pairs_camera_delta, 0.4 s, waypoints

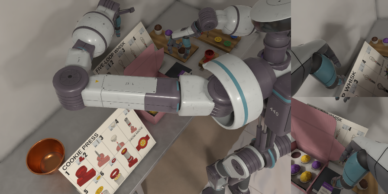R 171 -230 1550, -5 74 67, -86 -37 35, 38, tips 22 18 153, 22 98 154, 9 54 92. L -145 -336 1486, 11 58 81, 28 76 -58, 14, tips 22 -33 153, 23 -82 154, 9 -54 93. Base. Camera 2159, -10 -58 -81

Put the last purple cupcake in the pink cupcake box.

R: position x=-2 y=-124 z=+91 rotation rx=+1.6 ry=+10.3 rz=+14.6 grip=+1 thumb thumb_x=+0 thumb_y=+0 thumb_z=+0 index index_x=+0 index_y=+0 index_z=+0 middle middle_x=+0 middle_y=+0 middle_z=+0 | L: position x=+0 y=+0 z=+0 rotation rx=-0.1 ry=+0.0 rz=+0.0 grip=+1 thumb thumb_x=+0 thumb_y=+0 thumb_z=+0 index index_x=+0 index_y=+0 index_z=+0 middle middle_x=+0 middle_y=+0 middle_z=+0 | base forward=+0 left=+0 turn_left=+0.0
